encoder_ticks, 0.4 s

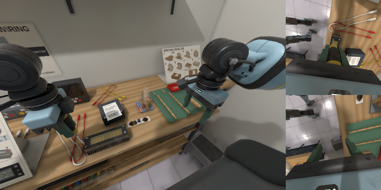R joints 134 71 -85 133 -71 101 -26, 350 -301 191, -1 0 -100, 100 0 -1, 75. L joints 133 36 -90 112 107 -94 -13, 435 128 194, 0 -1 -100, 100 1 0, 29. Torso joints 406. Base. Head -21 39. Camera 193 -31 472, 72 -28 -63, -36 -93 0
3570,2856,1076,3557,1238,3200,1749,75,3565,2453,1028,3322,3261,982,1904,29,406,0,0,2048,1808,2494

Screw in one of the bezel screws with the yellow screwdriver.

3573,2855,1079,3555,1242,3203,1750,75,3522,2448,1082,3316,3236,944,1281,0,404,0,0,2048,1808,2494
